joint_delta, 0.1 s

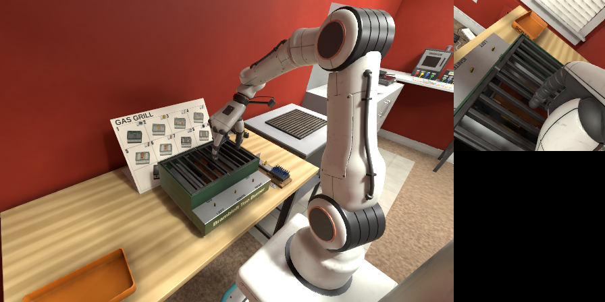R joints 23 18 102 -119 -93 82, 517 -80 937, 0 -3 -100, 0 100 -3, 67, tips 22 6 177, 22 125 178, 9 64 89, -15 61 80, -31 59 73. Torso joints 459. Base. Camera 37 399 1401, 58 -58 -57, -67 -74 7

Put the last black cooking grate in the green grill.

R500495495503489510503t500498500i500502500m500498506r500497503l499499502 B500500500
